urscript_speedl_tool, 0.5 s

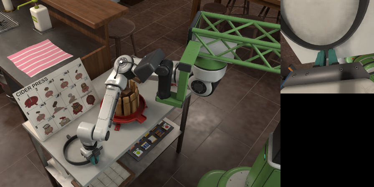R -229 1150 724, 4 100 -3, 68 0 73, 14. Base. Camera 1172, 0 69 72, 100 0 0

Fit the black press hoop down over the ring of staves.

speedl(in_tool([0.040, 0.000, -0.161, -0.01, -0.71, -0.01]), a=5)
rq_move(255)
set_base([0.000, 0.000, 0.000])
